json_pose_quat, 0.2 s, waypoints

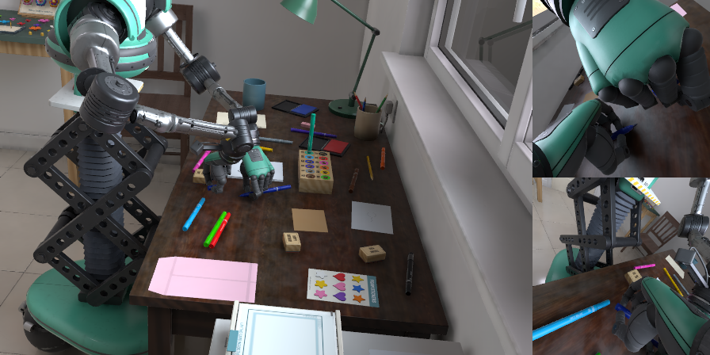R 334 -231 37, -1 -1 -100, -50 87 -1, 1, tips 18 36 106, 19 58 108, 6 45 63, -10 43 56, -22 41 51. L 431 -180 -1, 2 1 -100, -49 87 0, 0, tips 17 -35 106, 19 -55 107, 7 -45 63, -10 -43 56, -22 -42 51. Base. Camera 477 -1621 780, -1 90 -44, 100 5 8
{"right": {"position": [0.334, -0.231, 0.037], "rotation": [0.004, 0.257, -0.966, 0.004], "gripper": 0.001, "thumb": [0.018, 0.036, 0.106], "index": [0.019, 0.058, 0.108], "middle": [0.006, 0.045, 0.063], "ring": [-0.010, 0.043, 0.056], "little": [-0.022, 0.041, 0.051]}, "left": {"position": [0.431, -0.180, -0.001], "rotation": [0.011, -0.255, 0.967, 0.001], "gripper": 0.000, "thumb": [0.017, -0.035, 0.106], "index": [0.019, -0.055, 0.107], "middle": [0.007, -0.045, 0.063], "ring": [-0.010, -0.043, 0.056], "little": [-0.022, -0.042, 0.051]}, "base": [0.000, 0.000, 0.000]}

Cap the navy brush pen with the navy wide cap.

{"right": {"position": [0.334, -0.231, 0.038], "gripper": 0.000, "thumb": [0.020, 0.044, 0.102], "index": [0.020, 0.050, 0.103], "middle": [0.006, 0.045, 0.064], "ring": [-0.010, 0.042, 0.056], "little": [-0.021, 0.041, 0.052]}, "left": {"position": [0.431, -0.180, -0.005], "rotation": [0.011, -0.256, 0.967, 0.000], "thumb": [0.020, -0.055, 0.095], "index": [0.024, -0.036, 0.091], "ring": [-0.011, -0.043, 0.056]}}
